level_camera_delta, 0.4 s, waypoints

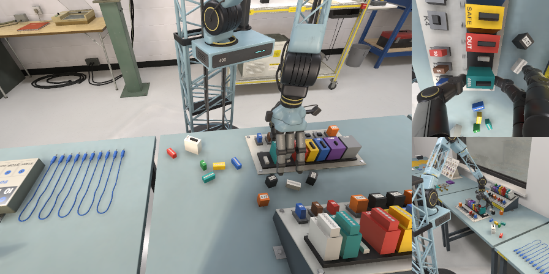R 234 512 493, 1 100 -3, 9 -3 -99, 51, tips 0 -38 175, 30 97 176, 0 36 177, -30 97 176. Camera 585, -2 68 73, 100 3 0

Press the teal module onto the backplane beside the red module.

R500512500500500500485t500514497i500499500m500478494r500500500
